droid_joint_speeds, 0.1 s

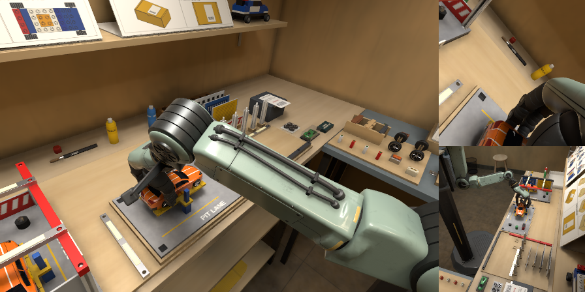R joints 26 -10 114 -23 -72 16, 418 -246 886, -16 -16 -97, 70 -71 0, 53, tips 19 19 149, 31 91 150, 8 91 150, -13 52 68. Torso joints 763. Base. Camera 326 148 1292, -6 -82 -57, -100 2 8

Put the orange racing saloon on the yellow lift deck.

[0.00, 0.00, 0.00, 0.00, 0.00, 0.00, 0.53, 0.000, 0.000, 0.000, 0.000, 0.000, 0.000, 0.000, 0.000, 0.000, 0.000, 0.000, 0.000, 0.000, 0.000, 0.000, 0.00]
